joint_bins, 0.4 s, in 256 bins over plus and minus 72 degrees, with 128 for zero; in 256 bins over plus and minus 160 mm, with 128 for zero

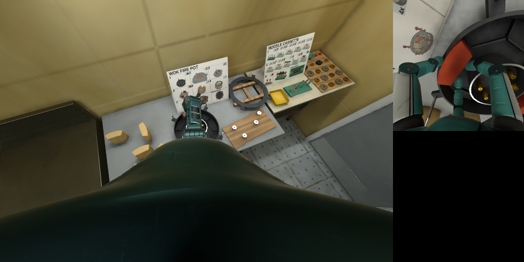R joints -1 30 46 21 -38 148, 602 33 73, 3 0 -100, -94 -35 -3, 43, tips 0 -42 152, 20 12 149, -20 12 149. Torso joints 840. Base. Camera 90 -1 912, 41 -1 -91, -2 -100 0

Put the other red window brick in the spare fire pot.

128 125 142 124 118 133 89 128 124 128 132 130 128 124 130 128 128 128 128 128
